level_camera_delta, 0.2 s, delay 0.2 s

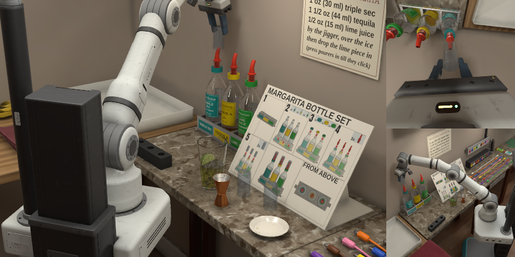R 89 485 2061, 21 95 21, -70 -1 71, 38. Base. Camera 865, 0 38 92, 100 0 0

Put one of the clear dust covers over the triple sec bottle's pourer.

R497532499500500500498 B500500500
